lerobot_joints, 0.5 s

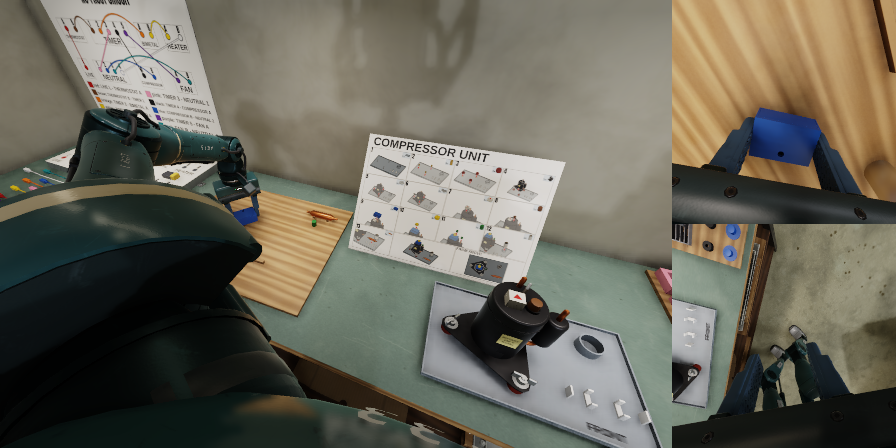R joints 115 74 -100 119 -77 100 80, 367 -329 278, -1 0 -100, -57 -82 1, 48. L joints 83 83 -120 52 -66 61 -140, 307 712 34, 1 0 -100, -98 22 -1, 59. Torso joints 478. Base. Head 48 41. Camera 86 63 554, 50 56 -66, 75 -67 0
{"right_j1.pos": 114.8, "right_j2.pos": 74.4, "right_j3.pos": -99.6, "right_j4.pos": 118.6, "right_j5.pos": -77.0, "right_j6.pos": 99.7, "right_j7.pos": 79.7, "right_grip.pos": 43, "left_j1.pos": 83.5, "left_j2.pos": 83.1, "left_j3.pos": -119.9, "left_j4.pos": 51.7, "left_j5.pos": -65.8, "left_j6.pos": 61.5, "left_j7.pos": -140.1, "left_grip.pos": 54, "t1.pos": 477.9, "forward.pos": 0.0, "left.pos": 0.0, "turn_left.pos": 0.0, "pan.pos": 48.3, "tilt.pos": 41.3}

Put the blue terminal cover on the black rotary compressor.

{"right_j1.pos": 114.8, "right_j2.pos": 74.5, "right_j3.pos": -99.6, "right_j4.pos": 118.6, "right_j5.pos": -77.0, "right_j6.pos": 99.7, "right_j7.pos": 79.7, "right_grip.pos": 43, "left_j1.pos": 92.1, "left_j2.pos": 91.8, "left_j3.pos": -112.3, "left_j4.pos": 76.3, "left_j5.pos": -85.0, "left_j6.pos": 69.9, "left_j7.pos": -124.4, "left_grip.pos": 45, "t1.pos": 478.0, "forward.pos": 0.0, "left.pos": 0.1, "turn_left.pos": 0.0, "pan.pos": 48.3, "tilt.pos": 41.3}
